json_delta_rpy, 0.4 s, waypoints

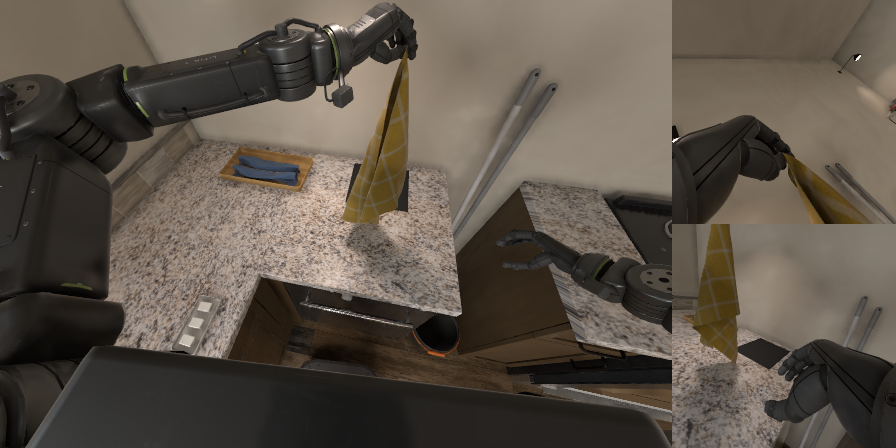R 403 -352 1152, 16 54 -83, 96 9 25, 35, tips 13 16 105, 18 63 105, 3 64 106, -10 64 102, -23 65 91. L 577 -68 1463, 46 -70 -54, -30 45 -84, 0, tips 11 -49 97, 18 -43 104, 2 -44 104, -10 -41 102, -23 -43 92. Base. Head 6 54. Camera 126 5 1603, 58 6 -81, 10 -100 0

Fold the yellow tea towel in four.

{"right": {"position": {"x": -0.1, "y": 0.0, "z": -0.1}, "rotation": {"roll": -0.1, "pitch": 0.0, "yaw": -0.1}, "thumb": {"thumb_x": -0.1, "thumb_y": 0.0, "thumb_z": 0.0}, "index": {"index_x": 0.0, "index_y": -0.1, "index_z": 0.0}, "middle": {"middle_x": 0.0, "middle_y": -0.1, "middle_z": 0.0}, "ring": {"ring_x": 0.0, "ring_y": 0.6, "ring_z": 0.0}, "little": {"little_x": 0.4, "little_y": 0.4, "little_z": 0.0}}, "left": {"position": {"x": 0.7, "y": 0.5, "z": 0.4}, "rotation": {"roll": 0.0, "pitch": 0.0, "yaw": 0.1}, "thumb": {"thumb_x": 6.3, "thumb_y": -13.9, "thumb_z": -9.7}, "index": {"index_x": -1.2, "index_y": 14.1, "index_z": -7.2}, "middle": {"middle_x": 1.5, "middle_y": 7.7, "middle_z": -4.1}, "ring": {"ring_x": 0.0, "ring_y": 0.1, "ring_z": 0.0}, "little": {"little_x": 0.1, "little_y": 0.0, "little_z": 0.0}}}
